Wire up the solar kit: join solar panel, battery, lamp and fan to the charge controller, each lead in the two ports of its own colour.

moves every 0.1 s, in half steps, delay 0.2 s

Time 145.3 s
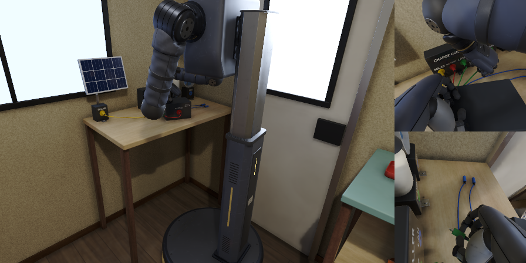C523 R468616639474594523596524512000t518537605i519557608m507545562r490543556l478542551e530568597 L466604597533591526561500421010t517471606i518435608m506457574r490460566l479461560e463576486

hold
L500512500
R500500506
R501500508 L501514497
R503500509 Lt500501502
R503500509500500500500 L501516496
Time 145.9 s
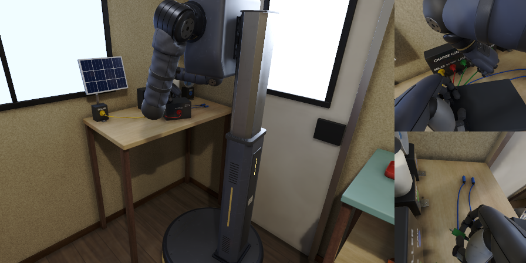C523 R468616639474594523596524511000t518537605i519557608m507545562r490543556l478542551e529568597 L466604597533591526561501421010t518471606i518435608m506457574r490460566l479461560e463576485

R506500511 Lt499501502
hold
R504500511500500500500
R504500511
R506498511 Lt498503502
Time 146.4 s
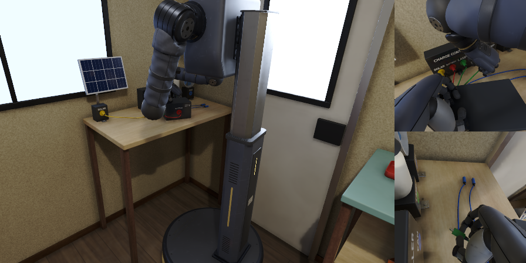C523 R469616640474594523597524511000t518537605i519557607m507545562r490543556l478542551e530568597 L466604597533590527561501421009t518470606i518435608m506457574r490460566l479461560e463576485

R505498509500500500500 Lt498503503
R505500509
R506500511500502500500 L501514496497498499500t498504503
R506500513 Lt498505503i499501500
R506500513t502525482i506474479
